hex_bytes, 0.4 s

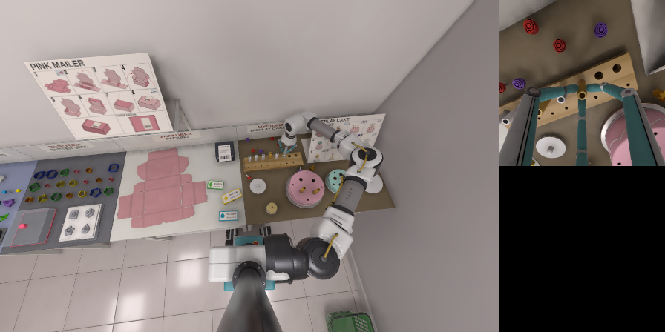R 217 1019 560, 0 100 0, 68 0 -73, 15, tips 0 -13 200, 12 7 199, -12 7 200. Base. Camera 1101, 0 91 42, 100 0 0

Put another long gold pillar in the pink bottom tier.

8027FF73A800800800FFF8008917C574278E7B18AF79F7B3800800800
